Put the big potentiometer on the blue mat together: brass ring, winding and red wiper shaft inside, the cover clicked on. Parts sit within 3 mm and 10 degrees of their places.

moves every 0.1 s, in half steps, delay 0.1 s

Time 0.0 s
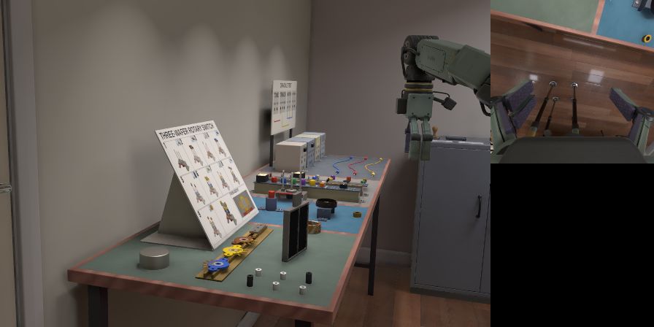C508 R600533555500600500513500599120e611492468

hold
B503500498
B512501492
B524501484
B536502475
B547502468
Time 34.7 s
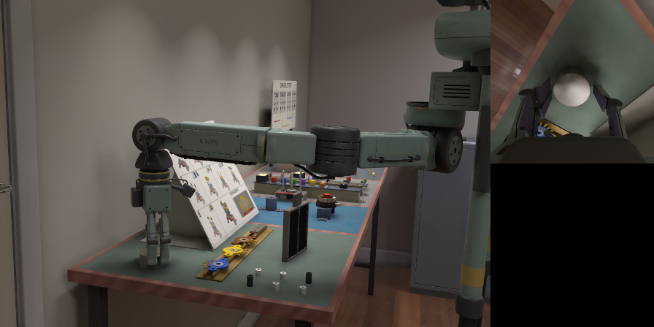C508 R454581514500600500466500594071e542523496

hold
hold
hold
hold
R500494500
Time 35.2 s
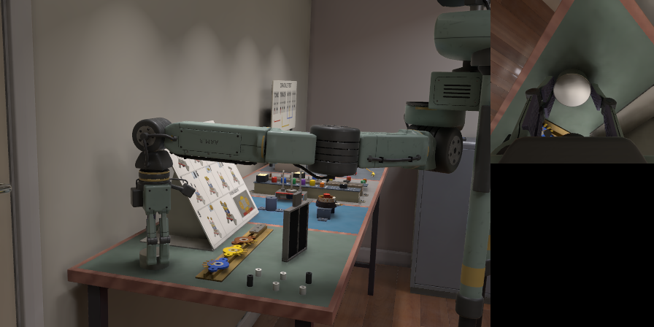C508 R454581514500600500466500594061e542523496

R500484500
R502462501
R503438502
R509414504
R520398507
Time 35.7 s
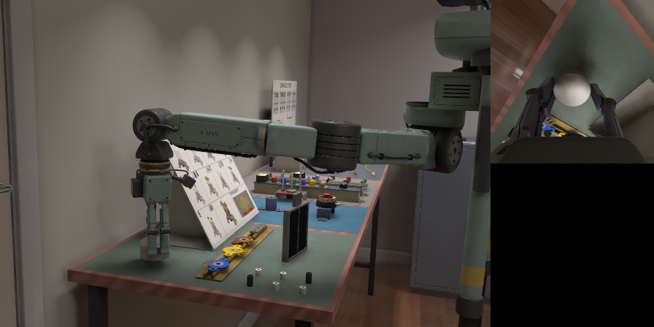C508 R454574515500600500466500594061e542519496

R535396516
R554404525
R571420535
R589446541
R597472547
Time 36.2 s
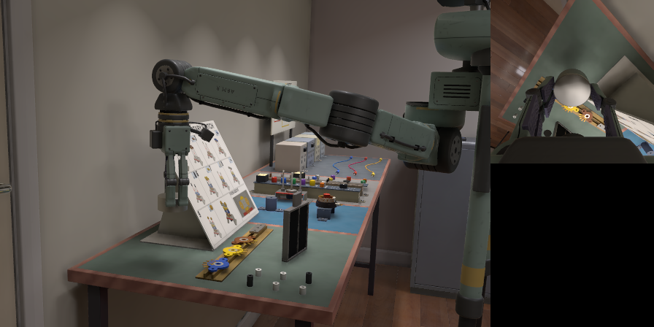C508 R467548521499600499466500594061e552505489

R605488553
R603496559
R599502565
R594502571
R590502576
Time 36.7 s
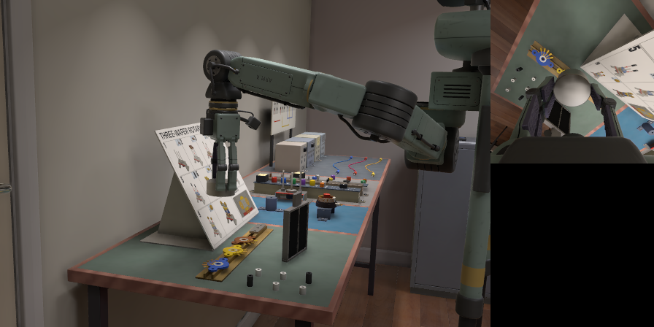C508 R490546533499600499466500594061e562503482

R587500581
R580502586
R576502593e489478515
R572502595
R571500596
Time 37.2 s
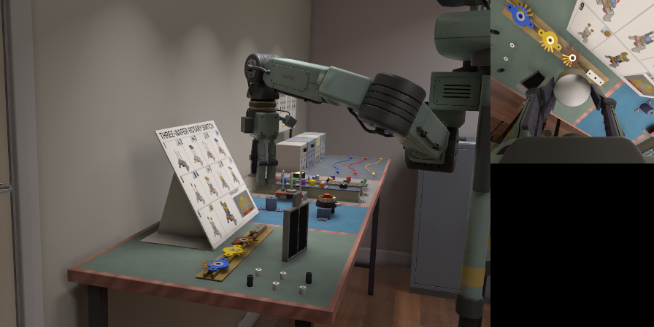C508 R511546554499600499466501594061e564500482

R571500599
R568500597
R569500598e448488551
R567500599e437500558
R568502600e435498569
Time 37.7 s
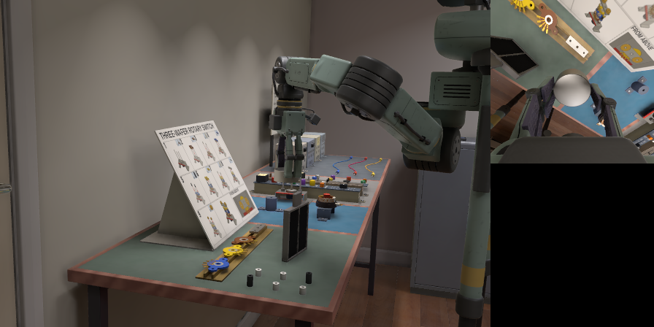C508 R531546581500600499466501594061e551494496

R568502597e430504578
R568502597e432504589
R568508597e429516600
R566514596e440508605
R566524596e443516615
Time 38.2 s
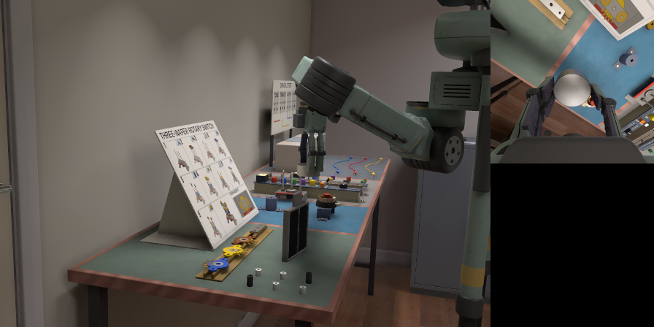C508 R546547603500600499466501594061e537494514

R563538591e452522613
R552554575e465524596
R539564556
R524560532
R509544514
